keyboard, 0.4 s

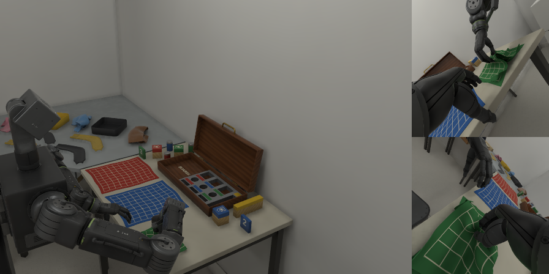R -170 1010 1238, 0 100 0, -59 0 81, 2, tips 13 35 102, 17 50 105, 3 50 104, -11 47 102, -24 48 92. L -336 1006 1294, 37 93 5, -92 38 -13, 69, tips 12 2 105, 18 -80 105, 3 -80 105, -11 -81 102, -23 -79 90. Base. Camera 1048, 1 42 91, 100 -2 0

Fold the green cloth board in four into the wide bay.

R> d1 r23 x2 ring 0 -1 0 little 0 -1 0
